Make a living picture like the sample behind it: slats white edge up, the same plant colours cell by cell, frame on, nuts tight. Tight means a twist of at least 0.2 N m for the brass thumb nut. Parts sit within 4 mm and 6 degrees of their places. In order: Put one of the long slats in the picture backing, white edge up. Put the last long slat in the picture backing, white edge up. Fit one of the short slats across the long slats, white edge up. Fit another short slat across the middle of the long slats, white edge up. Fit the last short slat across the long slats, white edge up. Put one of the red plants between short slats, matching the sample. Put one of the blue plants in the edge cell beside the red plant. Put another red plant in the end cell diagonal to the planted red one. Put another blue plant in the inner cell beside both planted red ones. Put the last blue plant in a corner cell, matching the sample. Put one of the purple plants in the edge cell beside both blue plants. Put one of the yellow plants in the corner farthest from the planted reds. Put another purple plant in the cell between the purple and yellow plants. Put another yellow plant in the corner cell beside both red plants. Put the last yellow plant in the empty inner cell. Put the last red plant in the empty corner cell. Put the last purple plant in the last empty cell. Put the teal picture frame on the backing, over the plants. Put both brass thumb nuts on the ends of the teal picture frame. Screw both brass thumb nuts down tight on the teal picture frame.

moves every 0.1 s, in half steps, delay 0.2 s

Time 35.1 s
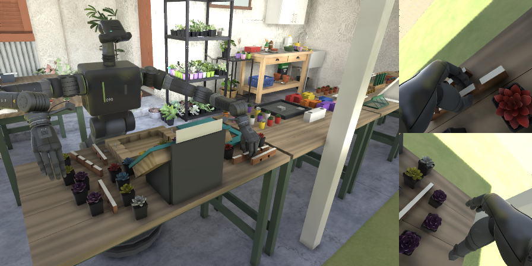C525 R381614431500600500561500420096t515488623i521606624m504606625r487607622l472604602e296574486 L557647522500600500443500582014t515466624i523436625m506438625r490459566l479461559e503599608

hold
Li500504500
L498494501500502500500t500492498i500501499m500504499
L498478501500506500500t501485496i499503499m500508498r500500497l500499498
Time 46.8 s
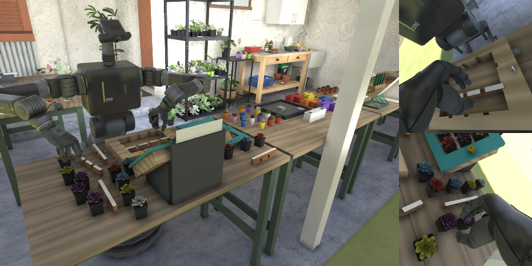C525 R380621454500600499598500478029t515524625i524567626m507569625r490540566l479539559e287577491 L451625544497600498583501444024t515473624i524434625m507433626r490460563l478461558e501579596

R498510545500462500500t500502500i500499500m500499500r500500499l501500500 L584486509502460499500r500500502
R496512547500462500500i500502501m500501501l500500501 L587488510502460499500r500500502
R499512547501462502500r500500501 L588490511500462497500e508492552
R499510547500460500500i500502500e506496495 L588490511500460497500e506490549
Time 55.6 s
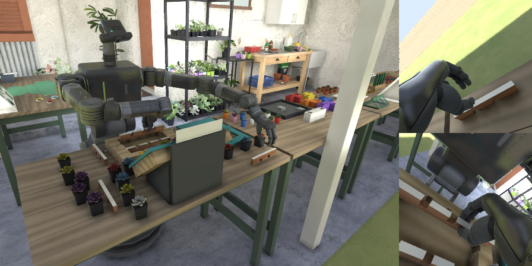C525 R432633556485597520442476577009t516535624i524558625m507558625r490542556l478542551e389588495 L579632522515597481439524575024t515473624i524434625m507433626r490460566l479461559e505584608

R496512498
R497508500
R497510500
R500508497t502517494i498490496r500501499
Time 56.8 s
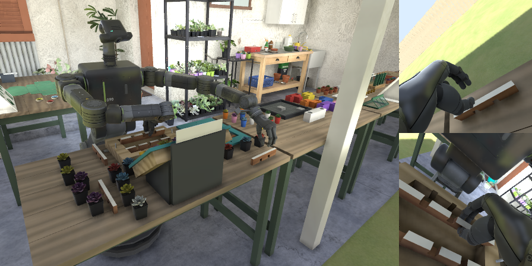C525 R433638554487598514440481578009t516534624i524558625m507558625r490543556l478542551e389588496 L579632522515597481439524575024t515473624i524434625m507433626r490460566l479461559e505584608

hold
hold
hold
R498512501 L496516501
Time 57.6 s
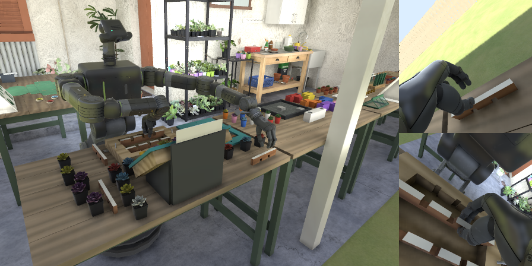C525 R432642555496600502439496579009t516534624i524558625m507558625r490543556l478542551e389587495 L579637522515597481439524575024t515473624i524434625m507433626r490460566l479461559e504587607

L494534499
L496518501
hold
hold
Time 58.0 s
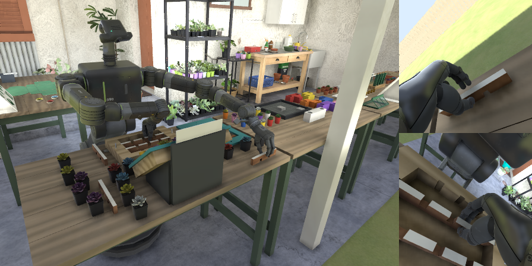C525 R432645555496600502439496579009t516534624i524558625m507558625r490543556l478542551e389588495 L579646522516597481438525575024t515473624i524434625m507433626r490460566l479461559e504590605

hold
hold
hold
L494494499
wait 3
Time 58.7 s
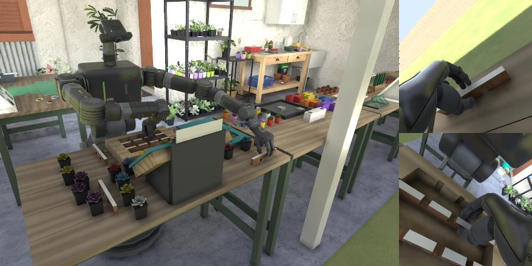C525 R432645555496600502439496579009t516534624i524558625m507558625r490543556l478542551e389588495 L579647522516597481438525575024t515473624i524434625m507433626r490460566l479461559e503591605

Rt501513496i498493498m499494498 Lt500497500i500501501m499504500
Rt500505499i499498499m500498499 Lt500495500i500503501m499506500
R497500500t500499500i500501500m500501500 Li500504500
R497498500t500499500m500501500 L496496501t500496500i500506500m500506500
R497480500500502500500t500498500i500502500m500502500 Lt500496500i500506500m500506500
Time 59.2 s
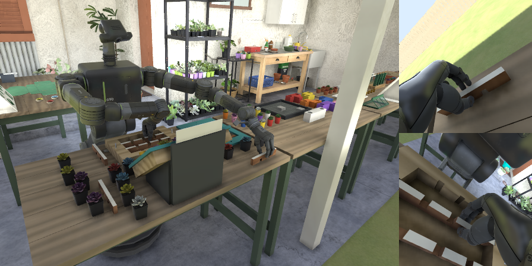C525 R432645555496600502439496579010t516534624i524559625m507559625r490543556l478542551e389588495 L579647522516597481438525575018t515470624i524435626m506438626r490460566l479461559e504591605

R497456500502506499500t500498500i500502500m500502500e497474493 L496496501500502500500t500498500i500505500m500506500
R497430493503516500500t500495500i500506500m500506500r500499502l500499501e485462484 Lt500501500i500506500m500500499
R495418481504528502500m500506500l501497503e472460474 Lt500497499i499502499m500503498
R491432453504536502500i500504500r500499505l501498505e449470462 Lt501489497i499504498m500505497r500500499l500500499
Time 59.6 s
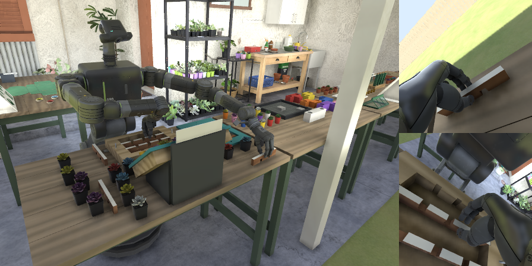C525 R432638554496600503443496582017t515530624i524562625m507562625r490542556l478542551e387584494 L579647522515597481439525575012t515469625i524442626m506442626r490460566l479461559e504591605

R485460427504538502500r500499504l500499503e433486454 L494494499t502482495i498505498m500508497r500500497l500500497
R482480404504538502500r500499507l500501504e419496452 L496474501500502500500t502479493i499508497m499510496
R480490395506540501500l501499504e418502458 L496452501500506500500r500500497
R481494390506540501500l501499504e417504464 L493420503500516500500i498509496r500500497l501499498
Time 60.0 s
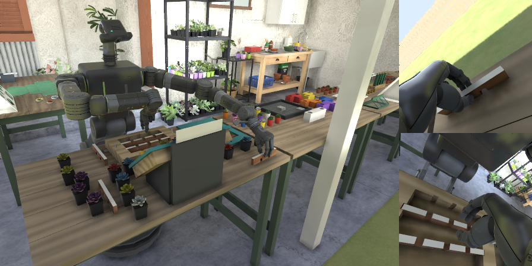C525 R431628544496600506463493593024t515527624i524566625m507567625r490541561l478540555e378580487 L579647522515597481439524575009t515467624i523442626m506443625r490460564l479461557e504591605

R481498390506540501500r500500502e419506470 L484404505500526500500i498509497l501499498
R480498388506538501500e427506476 L458410511500534500500r500500497l501499498
R480498388504538499500e432506482 L428434519500538500500r500499497l500500498
R479498387503540500500e438504486 L402458525500538500500
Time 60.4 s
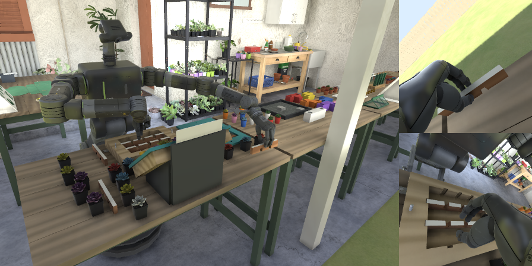C525 R427627519498599512493488599024t515527624i524566625m507567625r490540566l479539559e357581478 L575630523512597479452524584009t515467624i524442625m505443625r490460561l479460555e505584610

R480500388504540499500e443504489 L389476527500536500500r500499497l500500498
R480500388504540499500 L385492526500534500500
R480498388504540499500 L385496526500534500500
R480498388503540498500 L385500526500534503500t501481493r500499499l500499499
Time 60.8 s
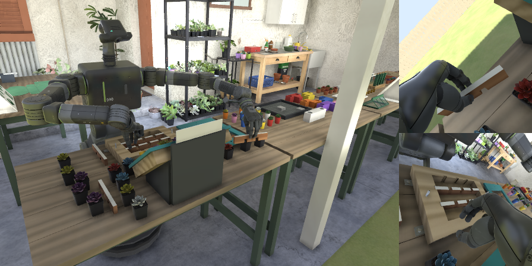C525 R423627496503599515521485597024t515527624i524566625m507567625r490540566l479539559e345582476 L555624528507597476475525594009t515467624i524443625m505443625r490459557l479460552e507582629

R480498388503538498500 L383500527500532503500
R478498389503538498500e482498499 L385500526501532502500e492496547
R478500389503540498500e489498499 L383500527501532502500m500510495r499499499l500499499e491494543
R478500389503540498500e494500499 L385500526501534502500e489496537
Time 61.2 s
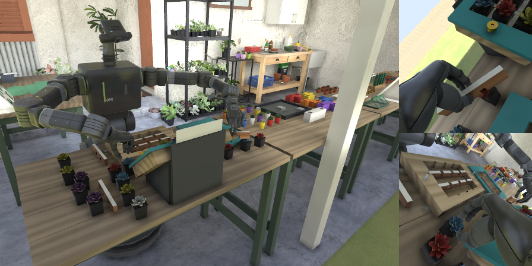C525 R420627474508598517546481587024t515527624i524566625m507567625r490540566l479539559e339583475 L532624533502597475496525597009t515467624i524443625m505443625r490458556l478459551e505582641

R479502391502540496500e504506499 L385500526500534503500
R482506397502540496500e508506501 L385500526501532502500
R484512406502538496500e514508502 L385500526501532502500
R486520432502532496500 L385500526501532502500
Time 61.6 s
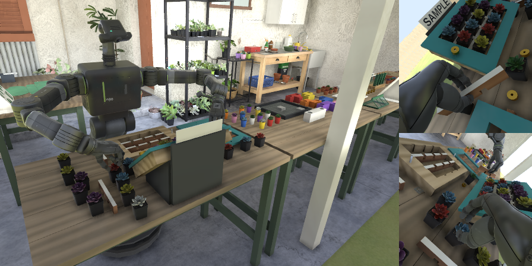C525 R416628451515598516568478570024t515527624i524566625m507567625r490540566l479539559e339583475 L509624538496597476518524595009t515467624i524443625m506443625r489458556l478458551e503582648

R491524456500524497500 L386500524500534503500
R495516478499514498500 L385498526500534500500
R498504494500506500500 L385498526500532500500
R498498501 L385500526501532502500
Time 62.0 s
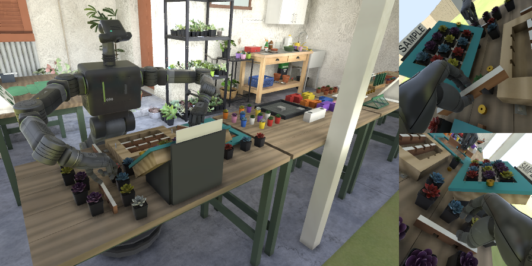C525 R415632441519597515578476557024t515527624i524566625m507567625r490540566l479539559e340585476 L489624542491597477537524590009t515467624i524443625m506443625r489458556l478458551e502582651

L388500526501532502500
L389500525500532500500
L388500526500534500500e507500474
L389506525500534503500e509502467
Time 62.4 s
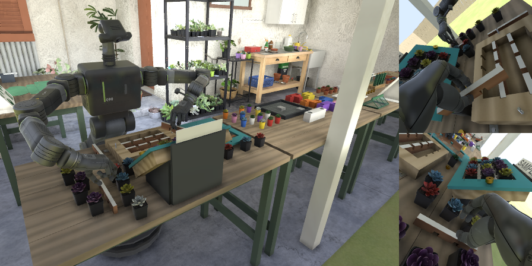C525 R415632441520597514579476556024t515527624i524566625m507567625r490540566l479539559e340586476 L463625548487597481558524578009t515467624i524443625m506443625r489458556l478458551e503583650

L395516522500534503500
L428534516501528502500
L466542509500522500500
L490532503500512500500
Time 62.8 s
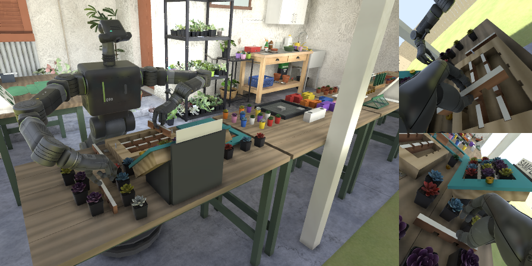C525 R414632441520597514579476556024t515527624i524566625m507567625r490540566l479539559e340586476 L445627552482597484573524564009t515467624i524443625m506443625r489458556l478458551e504583645

hold
hold
hold
hold
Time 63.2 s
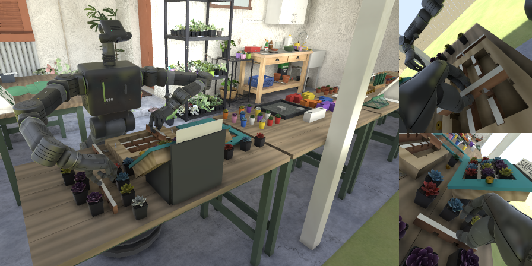C525 R415632441520597514579476556024t515527624i524566625m507567625r490540566l479539559e339586476 L442633553481597485577524559009t515467624i524443625m506443625r489458556l478458551e505586641

L501498502
L504500502
L504500502
hold
hold
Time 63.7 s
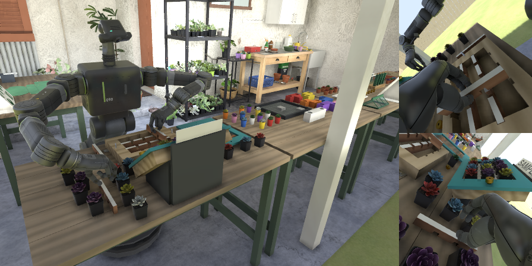C525 R415632441520597514579476556024t515527624i524566625m507567625r490540566l479539559e339586476 L443633553481597485577524559009t515467624i524443625m506443625r489458556l478458551e505586642

L497500502495502504500
L498504504490504510500
L499506506487506513500
L499506506489504512500
L498506504493502508500
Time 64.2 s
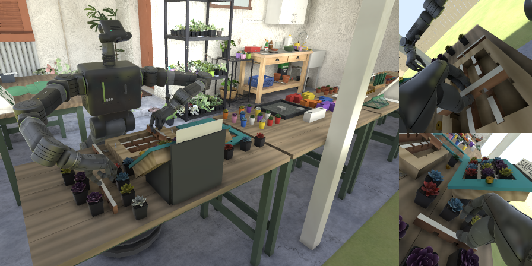C525 R414632441520597514579476556024t515527624i524566625m507567625r490540566l479539559e339586476 L443633553478596483577528557009t515467624i524443625m506443625r489458556l478458551e504587643

L498508501
L498508501
L500510503
L502506506
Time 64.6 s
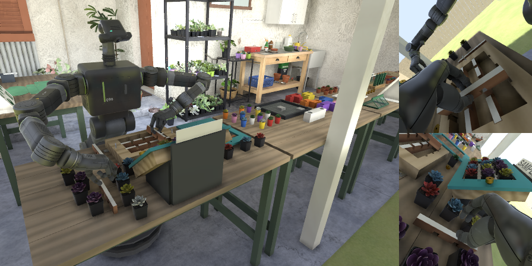C525 R415632441520597514579476556024t515527624i524566625m507567625r490540566l479539559e340586476 L443635553472593478576535554009t515467624i524443625m506443625r489458556l478458551e503589646

L506504508t500481493i499508497r500499500
L507504509
L507504509500500497500
L501504504508500488500
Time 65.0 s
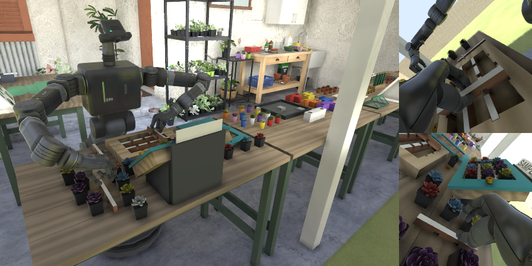C525 R414632441520597514579476556024t515527624i524566625m507567625r490540566l479539559e340586476 L443636554472593478576536554008t515467624i524443625m506443625r490457556l478458551e503589647

L493502498517500479500
L489504493522500473500e515482442
L488504492520500474500
L493500495512500483500
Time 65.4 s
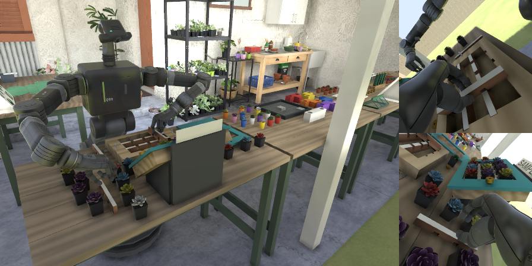C525 R414632441520597514579476556024t515527624i524566625m507567625r490540566l479539559e340586476 L444637554478596483579527555009t515467624i524443625m506443625r490457556l478458551e504589645

hold
L500496503500500497500
hold
L498498501
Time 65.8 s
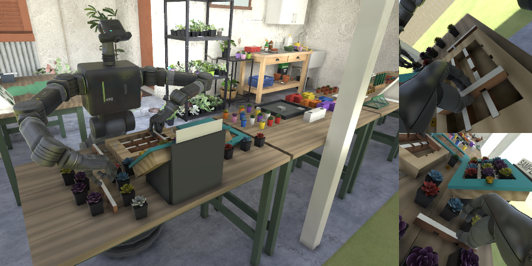C525 R415633440520597514579476556024t515527624i524566625m507567625r490540566l479539559e340586476 L443638553491599493581512557009t515467624i524443625m506443625r490457556l478458551e506586636

hold
hold
L498508504497500502500
L499516506495500507500
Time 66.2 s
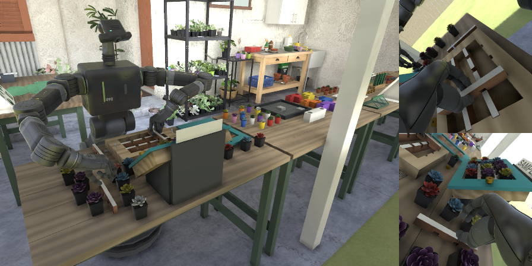C525 R414632441520597514579476556024t515527624i524566625m507567625r490540566l479539559e340586476 L443638554491599493581511557009t515467624i524443625m506443625r490457556l478458551e506586636

L502514503
L502506499500500500500
L495502494510502487500
L488500492517500479500
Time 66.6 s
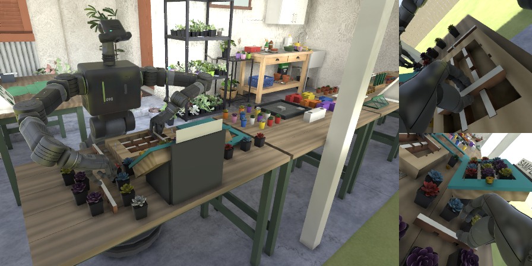C525 R414632441520597514579476556024t515527624i524566625m507567625r490540566l479539559e340586476 L443641554488599491581515557009t515467624i524443625m506443625r490457556l478458551e505588638

L488498494513500482500
L491498502504500492500
L499500506493500508500
L505502506488500517500
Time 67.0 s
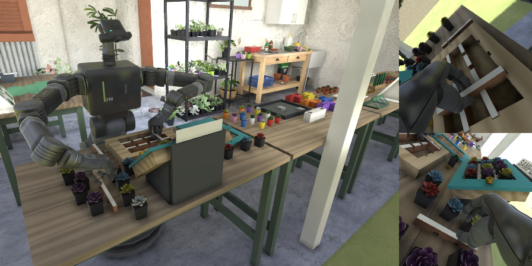C525 R415632441519597514579476556024t515527624i524566625m507567625r490540566l479539559e340586476 L442641553499600499582501558009t515468624i524444625m506445625r490457556l478458551e506586630

L507500505488500514500
L502498503
hold
hold
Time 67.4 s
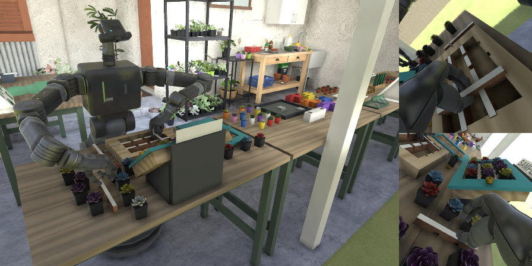C525 R414632441520597514579476556024t515527624i524566625m507567625r490540566l479539559e339586476 L443642553492599493581511557009t515468624i524444625m506444625r490457556l478458551e506588635

R493516511 L498512501
R488536517499500498500 L498522501
R485552517 L498518501
R490556510
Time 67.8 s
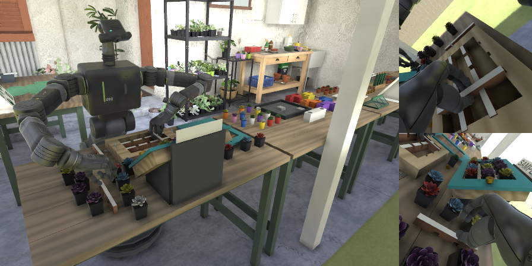C525 R414635442519597514579476556024t515527624i524566625m507567625r490540566l479539559e337588476 L443643553491599493581512557009t515468624i524444625m506444625r490457556l478458551e505589636

R497552505 L500500503
R500540503
R500520503
hold
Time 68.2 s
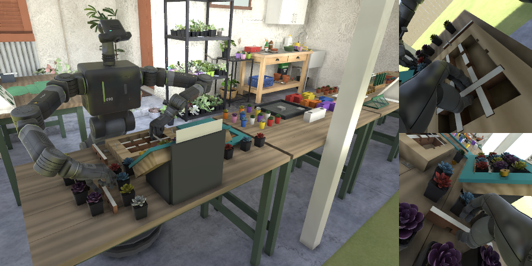C525 R412645443520597514579476556024t515527624i524566625m507567625r490540566l479539559e336592476 L443645553491599493581511557009t515468624i524444625m506444625r490457556l478458551e505589636

hold
hold
hold
Lt502480493m500508496
R501496502
